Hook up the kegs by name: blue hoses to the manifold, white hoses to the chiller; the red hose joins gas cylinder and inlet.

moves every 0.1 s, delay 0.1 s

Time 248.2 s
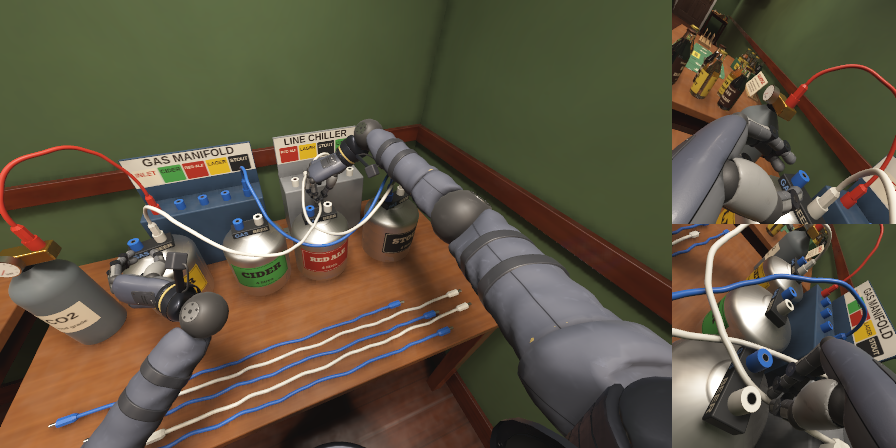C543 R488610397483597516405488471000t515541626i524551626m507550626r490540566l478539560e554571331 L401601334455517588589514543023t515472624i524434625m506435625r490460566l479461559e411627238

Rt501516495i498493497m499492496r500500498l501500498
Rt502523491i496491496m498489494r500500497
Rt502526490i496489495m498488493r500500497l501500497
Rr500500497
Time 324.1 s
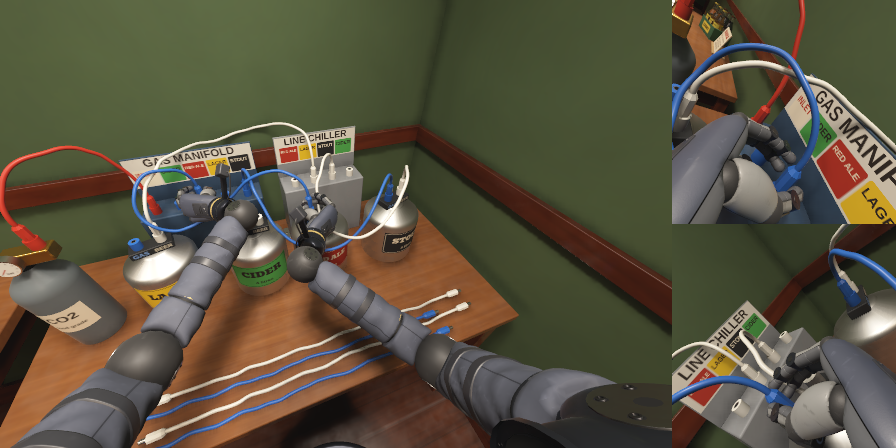C543 R483605385450516585586495551010t517535624i527560626m507561626r490543556l478542551e549626293 L405602394464526590593506536024t515473624i524434625m507435625r490460564l478461559e430604284

L498501502503500496500
L497501502503500495500
L499501502502500497500
hold
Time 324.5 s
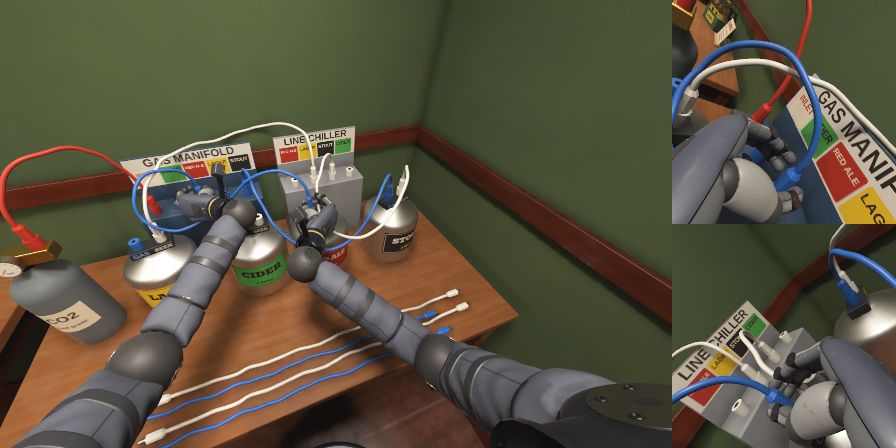C543 R483605385450516585586495551010t517536624i527560626m507561626r490543556l478542551e549626293 L405602394465525590593500536024t515473624i524434625m507435625r490460566l478461560e430604284

hold
L499501501
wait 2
Lt500496500i500505500m500504500
hold
Lt500496500i500506500m500504500
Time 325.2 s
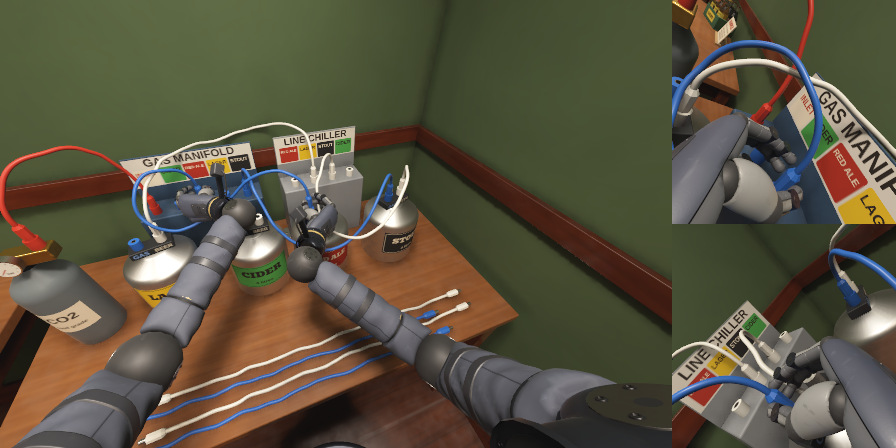C543 R483605385450516585586495551010t517535624i527560626m507561626r490543556l478542551e549626293 L405602394465524591593500536022t515472624i524435626m507436625r490460566l478461560e430604284

Lt500501500i500506500m500504500
Li500506500m500504500
Lt500496499i500503499m500501500
Lt501481495i498507497m499505497r500500498l501499498
